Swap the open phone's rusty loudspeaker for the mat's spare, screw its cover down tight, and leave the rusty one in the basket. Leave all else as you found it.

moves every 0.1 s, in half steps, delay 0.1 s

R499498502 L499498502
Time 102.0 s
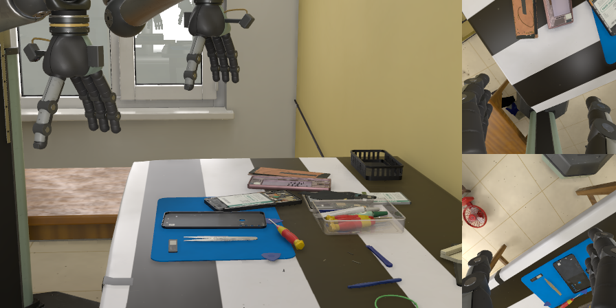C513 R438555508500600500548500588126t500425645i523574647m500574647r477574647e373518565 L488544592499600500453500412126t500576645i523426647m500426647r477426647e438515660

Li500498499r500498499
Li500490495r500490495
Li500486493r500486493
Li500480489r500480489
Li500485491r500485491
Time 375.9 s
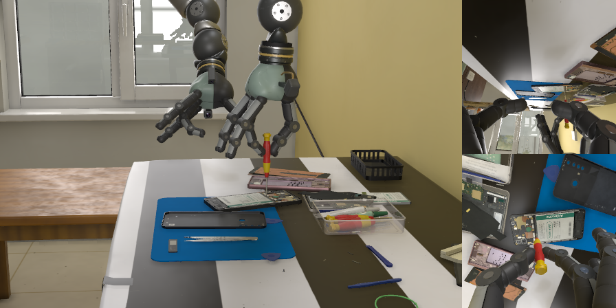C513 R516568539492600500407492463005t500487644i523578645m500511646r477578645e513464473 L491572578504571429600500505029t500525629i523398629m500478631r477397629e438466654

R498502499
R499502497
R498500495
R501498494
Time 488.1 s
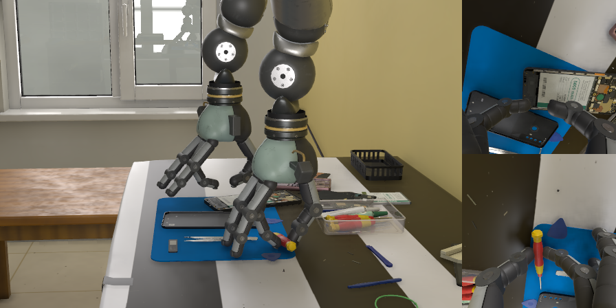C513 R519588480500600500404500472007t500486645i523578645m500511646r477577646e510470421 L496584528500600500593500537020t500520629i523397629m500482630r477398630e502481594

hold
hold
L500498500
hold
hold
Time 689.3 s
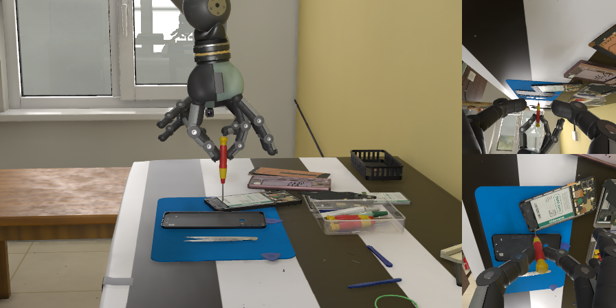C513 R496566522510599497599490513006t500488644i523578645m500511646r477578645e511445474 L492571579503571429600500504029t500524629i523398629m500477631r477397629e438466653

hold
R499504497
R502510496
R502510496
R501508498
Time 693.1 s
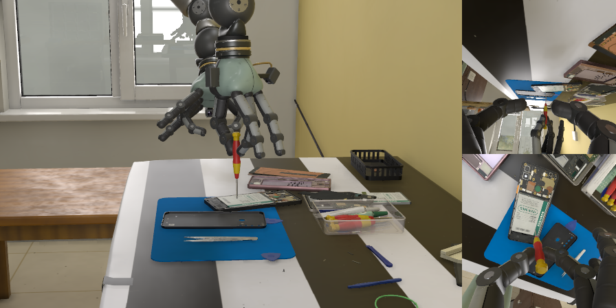C513 R503565529502599489559490420006t500488644i523578645m500511646r477578645e511454474 L492571578503571429600500504029t500524629i523398629m500477631r477397629e438466653

R531500529503608499500e497512512
R531500529501608498500e495508513
R532498527501608498500e497520507 Le500502500
R528500525501610498500e498520504
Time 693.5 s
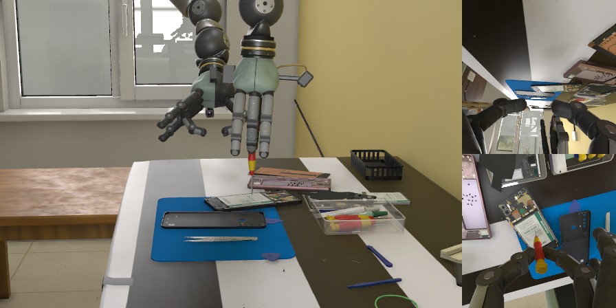C513 R509566535493599491481490402006t500488644i523578645m500511646r477578645e511459476 L492571579503571429600500504029t500524629i523398629m500477631r477397629e437467653

R526502520502610496500e500520496
R521504518503610499500e503528488
R519500512503602499500e504512486
R508502506501564498500e502504496
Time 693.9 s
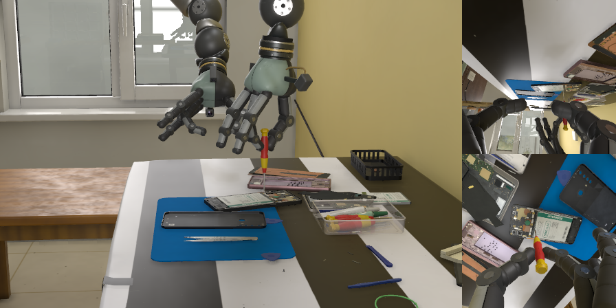C513 R516566540489599500411490455006t500488644i523578645m500511646r477578645e511464474 L492571578503571429600500504029t500524629i523398629m500477631r477397629e438466653

hold
hold
hold
R499500493500500500500
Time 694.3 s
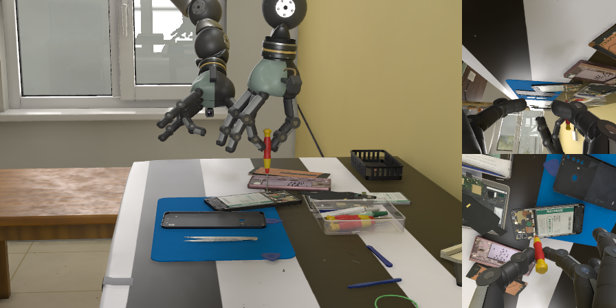C513 R516566541489599501407490464006t500488644i523578645m500511646r477578645e511464474 L492571579503571429600500504029t500524629i523398629m500477631r477397629e438466653

R499502487
R498504488
R496502494
hold
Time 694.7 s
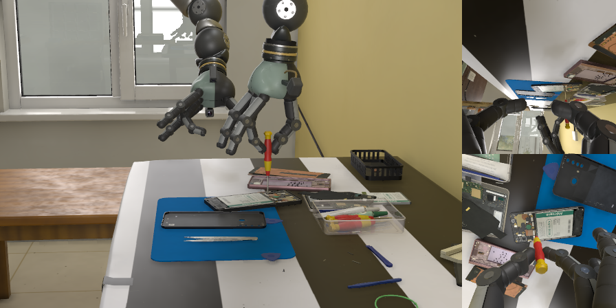C513 R516567539489599501407490464006t500488644i523578645m500511646r477578645e512464473 L492571578503571429600500504029t500524629i523398629m500477631r477397629e438466653

R496500498
hold
hold
hold
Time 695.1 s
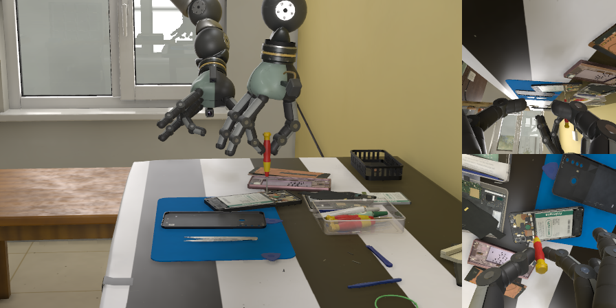C513 R516567539489599501407490464006t500488644i523578645m500511646r477578645e512465472 L492571579503571429600500504029t500524629i523398629m500477631r477397629e438466653

hold
R496496498
R496494498
R499490497
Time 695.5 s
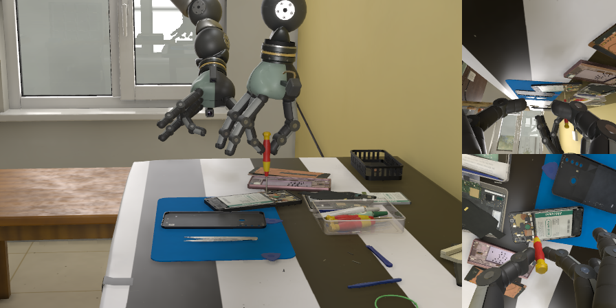C513 R515567539489599501407490464006t500488644i523578645m500511646r477578645e512465472 L492571579503571429600500504029t500524629i523398629m500477631r477397629e438466653

R499488497
hold
hold
hold
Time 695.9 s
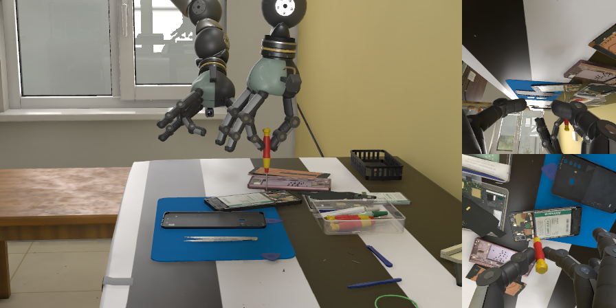C513 R516566539489599501407490464006t500488644i523578645m500511646r477578645e512464472 L492571579503571429600500504029t500524629i523398629m500477631r477397629e438466653

hold
hold
R490496493500454500500
R479494489500408500500
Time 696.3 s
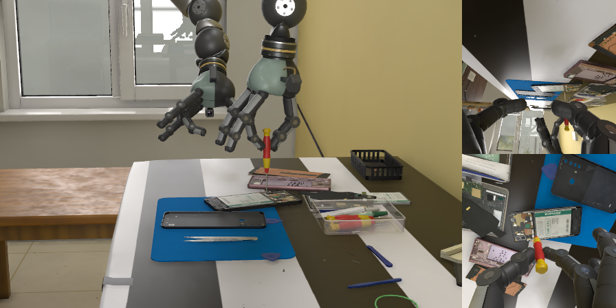C513 R515566539489599501409490460006t500488644i523578645m500511646r477578645e512464472 L492571579503571429600500504029t500524629i523398629m500477631r477397629e438466653

R471494486500392500500
R464496482499392502500
R460496476499392502500
R456498475500390500500
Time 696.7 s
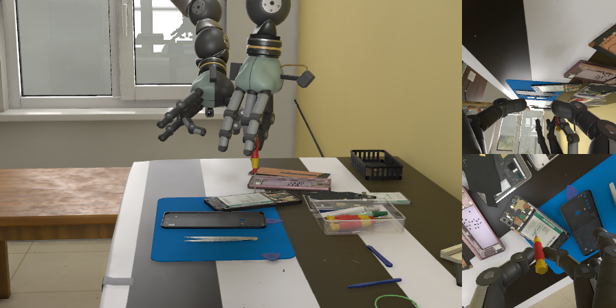C513 R508565535493599492476490403006t500488644i523578645m500511646r477578645e510454478 L492571579503571429600500504029t500524629i523398629m500477631r477397629e438466653

R456500475500392500500
R455500474499392502500e496476509
R455500474499392502500e498488504
R458502476500392500500e502498496
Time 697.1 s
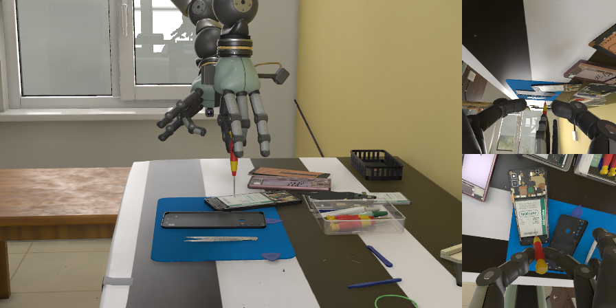C513 R500565531500599489545491411006t500488644i523578645m500511646r477578645e509449480 L492571579503571429600500504029t500524629i523398629m500477631r477397629e438466653

R460502476500390500500e505512489
R464502478499390502500e508520482
R470504483497392501500e505514487
R478504486500400500500e500496496
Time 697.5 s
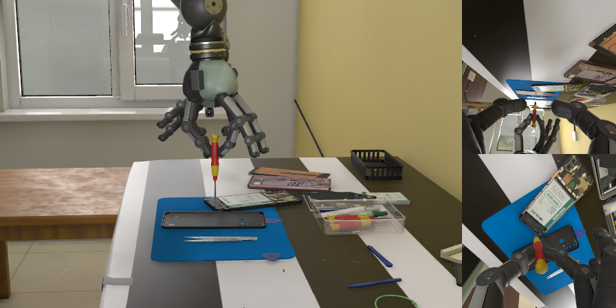C513 R492566526508599493596491473006t500488644i523578645m500511646r477578645e510451477 L492571578503571429600500504029t500524629i523398629m500477631r477397629e438466653

R486500492500436500500e499490497
R495498496 Le503498499
hold
R499500497500500500500
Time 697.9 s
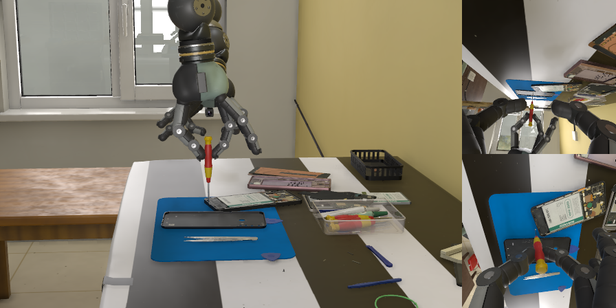C513 R490566525510599496599490511006t500488644i523578645m500511646r477578645e510450476 L492571579503571429600500504029t500524629i523398629m500477631r477397629e437467653

hold
hold
hold
hold
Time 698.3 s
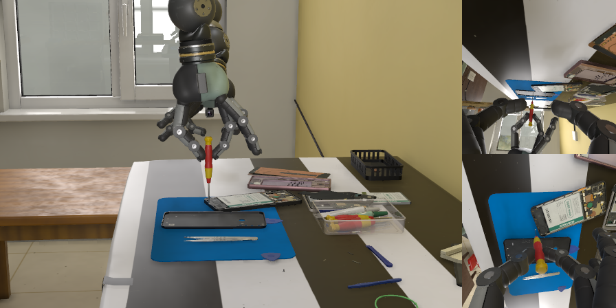C513 R490566525510599496599490511006t500488644i523578645m500511646r477578645e510450477 L492571578503571429600500504029t500524629i523398629m500477631r477397629e438466653

R498502499
R497506501
hold
hold
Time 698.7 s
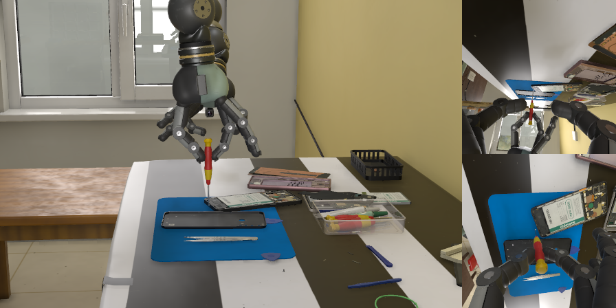C513 R490567525510599496599490511006t500488644i523578645m500511646r477578645e510450477 L492571578503571429600500504029t500524629i523398629m500477631r477397629e438466653

hold
R501498498
R503498499
R503498499
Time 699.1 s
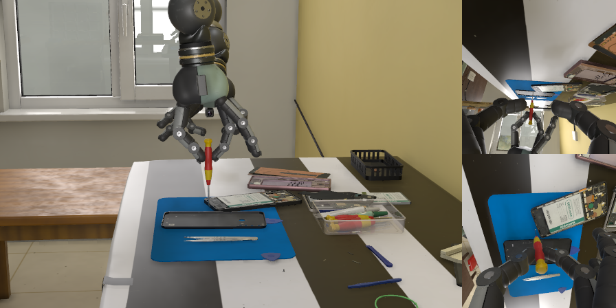C513 R490567525510599496599490511006t500488644i523578645m500511646r477578645e510450477 L492571578503571429600500504029t500524629i523398629m500477631r477397629e438466653

R503498499
hold
R500498500
hold
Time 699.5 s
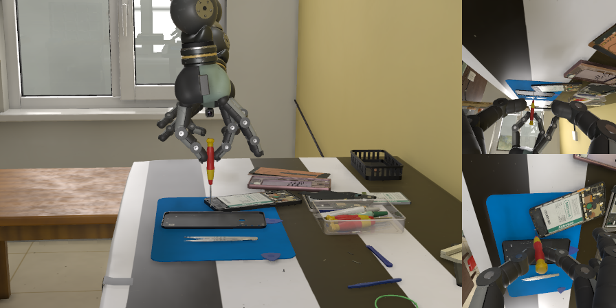C513 R491567525510599496599490511006t500488644i523578645m500511646r477578645e510450477 L492571579503571429600500504029t500524629i523398629m500477631r477397629e438466653

hold
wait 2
R497494497
R497490497
R500490500500496500500
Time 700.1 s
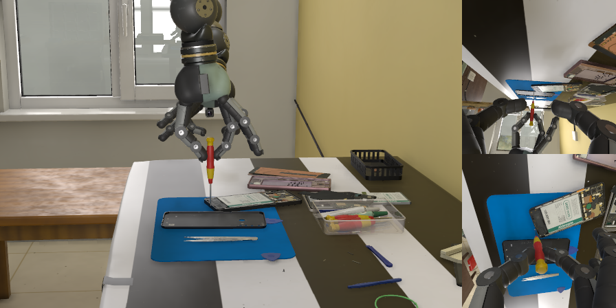C513 R491567525510599496599490511006t500488644i523578645m500511646r477578645e510450477 L492571579503571429600500504029t500524629i523398629m500477631r477397629e438466653

R504494502500494500500
R504496500500494500500
R505496498498494499500
hold
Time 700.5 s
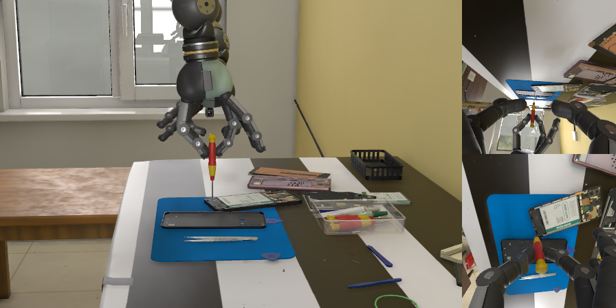C513 R492565526510599496598490515006t500488644i523578645m500511646r477578645e510449476 L492571579503571429600500504029t500524629i523398629m500477631r477397629e438466653

R498498499500498500500
hold
R499500497
hold
R498502499
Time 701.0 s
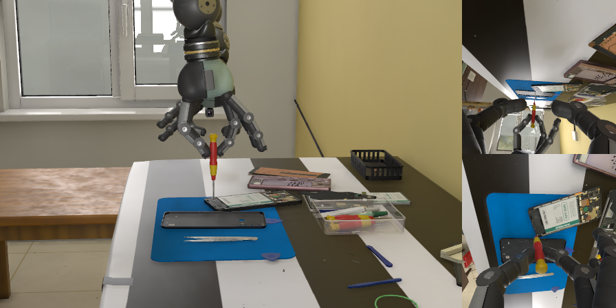C513 R492566526510599496598490516006t500488644i523578645m500511646r477578645e510448477 L492571579503571429600500504029t500524629i523398629m500477631r477397629e438466653

R498504499
hold
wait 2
R498498499
R499498502
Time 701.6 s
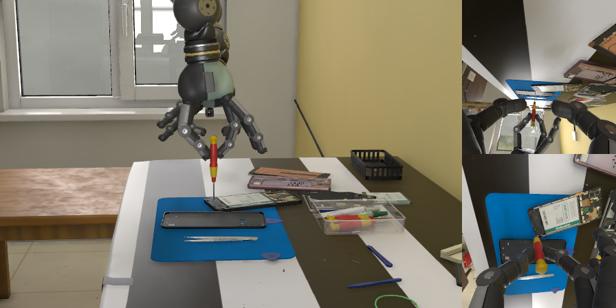C513 R492566526510599496598490516006t500488644i523578645m500511646r477578645e510449477 L492571579503571429600500504029t500524629i523398629m500477631r477397629e438466653

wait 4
R497500497
hold
hold
hold
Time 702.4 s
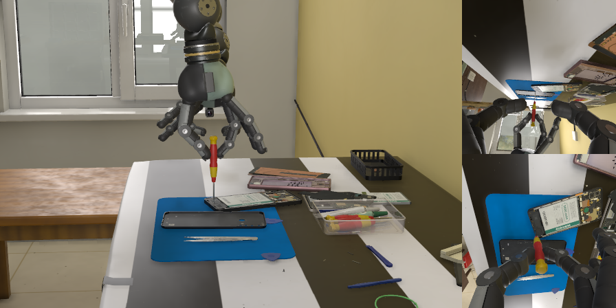C513 R492566526510599496598490516006t500488644i523578645m500511646r477578645e510449477 L492571579503571429600500504029t500524629i523398629m500477631r477397629e438466653

hold
R498500499
R498502499
R499502497
R499502497
R499504497
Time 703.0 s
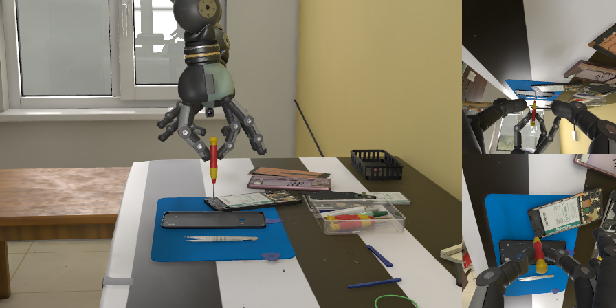C513 R492567526510599496598490516006t500488644i523578645m500511646r477578645e510449477 L492571579503571429600500504029t500524629i523398629m500477631r477397629e438466653

hold
hold
R498498499
R498494499
R498492499
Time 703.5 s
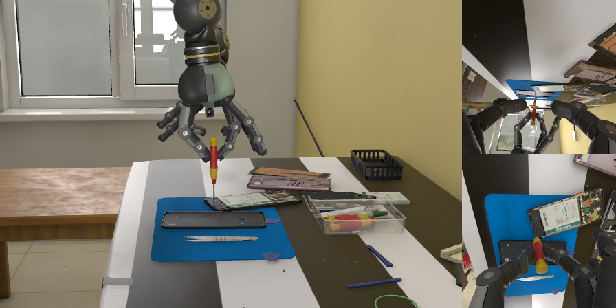C513 R492567526510599496598490516006t500488644i523578645m500511646r477578645e510450477 L492571579503571429600500504029t500524629i523398629m500477631r477397629e438466653

R499488497
hold
hold
hold
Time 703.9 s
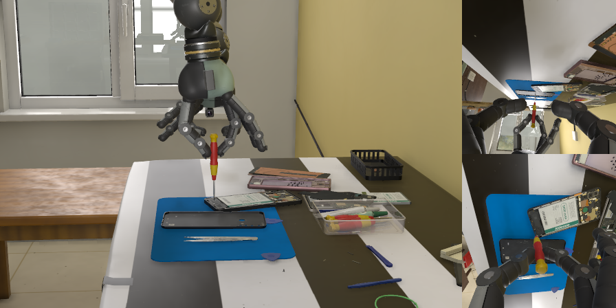C513 R492565526510599496598490516006t500488644i523578645m500511646r477578645e510448477 L492571578503571429600500504029t500524629i523398629m500477631r477397629e438466653

R499504497
R497510497
R497510497
R499508497
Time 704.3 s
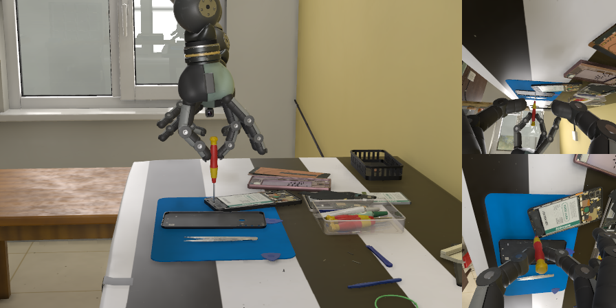C513 R492567526510599496598490516006t500488644i523578645m500511646r477578645e510449477 L492571579503571429600500504029t500524629i523398629m500477631r477397629e438466653

hold
hold
R498504499501548498500
R496504500501596498500
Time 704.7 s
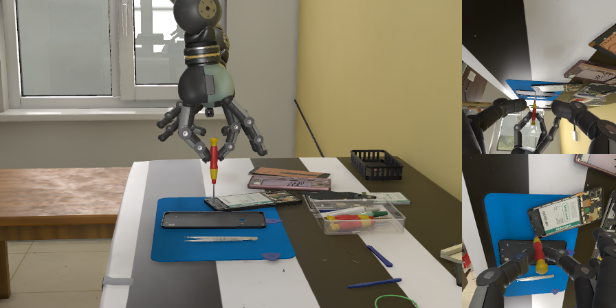C513 R492567526510599496599490512006t500488644i523578645m500511646r477578645e510450477 L492571578503571429600500504029t500524629i523398629m500477631r477397629e438466653

R496504500502614501500
R498504499503618499500
R498504499501618498500
R498504499500616500500
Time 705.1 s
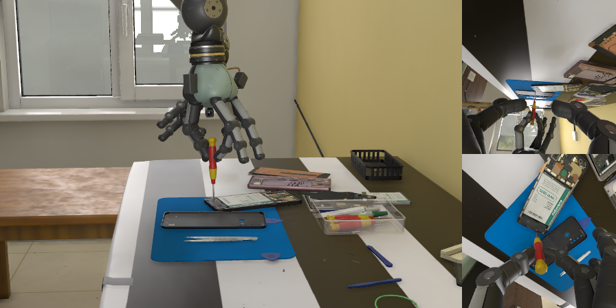C513 R492567526504599490575490434006t500488644i523578645m500511646r477578645e511457476 L492571579503571429600500504029t500524629i523398629m500477631r477397629e438466653

R500504500500616500500e503518488
R500504500501616498500
R501504498501614498500e505504478
R499504497502616501500
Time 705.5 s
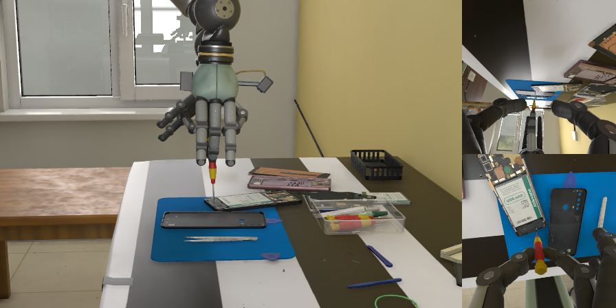C513 R492567527495599490499490400005t500488644i523578645m500511646r477578645e512462472 L492571579503571429600500504029t500524629i523398629m500477631r477397629e438466653

R499504497502618501500e507526464
R500504496501616498500
R500504496501616498500e504526460
R500504496500618500500e503518462
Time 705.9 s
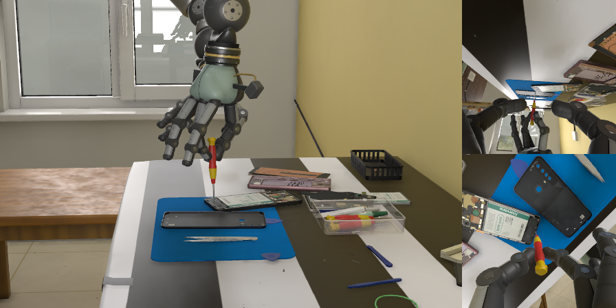C513 R492567527490599498424491436005t500488644i523578645m500511646r477578645e513465464 L492571578503571429600500504029t500524629i523398629m500477631r477397629e438466653

R500504496500616500500
R497504497501616498500e499532461
R498504495501618498500
R498504495502616501500
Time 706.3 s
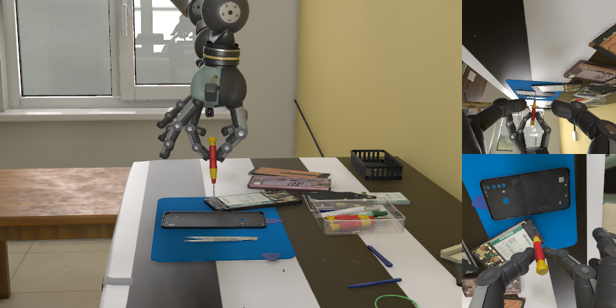C513 R492567527492599507402491516005t500488644i523578645m500511646r477578645e514470456 L492571578503571429600500504029t500524629i523398629m500477631r477397629e438466653

R498504495502616501500e493532480
R497504497501616498500
R497504497501614498500e497516503
R497504497500614500500e501500513
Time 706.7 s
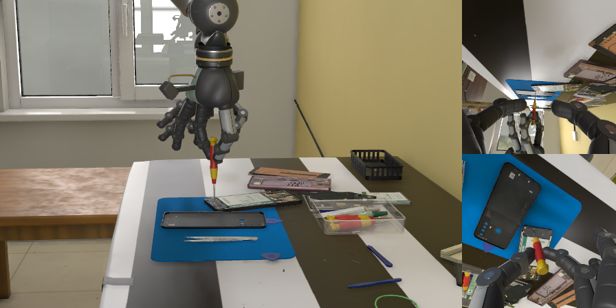C513 R492567527500599511448491585005t500488644i523578645m500511646r477578645e513476452 L492571578503571429600500504029t500524629i523398629m500477631r477397629e438466653

R497504497500610500500e500498520
R497504497501606498500e501488529
R497500497501576498500e502482525
R497494497e504476515
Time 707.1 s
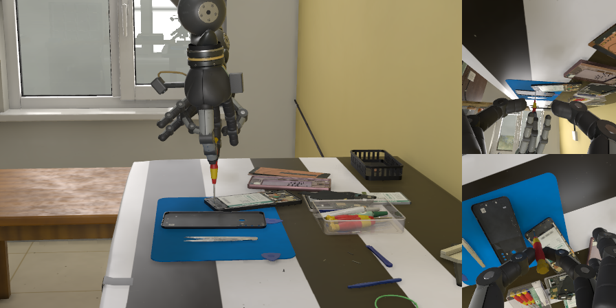C513 R492567526508599508523490597005t500488644i523578645m500511646r477578645e513475456 L492571579503571429600500504029t500524629i523398629m500477631r477397629e438466653

R499492497500474500500e505476498
R501490498500420500500e505472487
R499494497499394502500e505474483
R500496500499386502500
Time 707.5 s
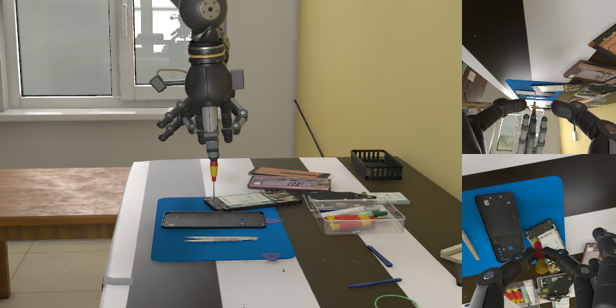C513 R492566526505599510491491599006t500488644i523578645m500511646r477578645e514470456 L492571579503571429600500504029t500524629i523398629m500477631r477397629e438466653

R500498500499384502500
R499498502499384502500e502470510
R500498500499386502500
R498498499499386502500
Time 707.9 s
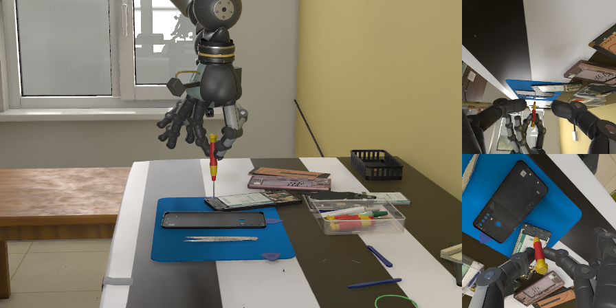C513 R492566527495599509419491558006t500488644i523578645m500511646r477578645e514464456 L492571578503571429600500504029t500524629i523398629m500477631r477397629e437467653

R498498499499386502500e497464533 Le503498499
R497498501502386501500
R498498499500386500500
R496500498500384500500e488464554
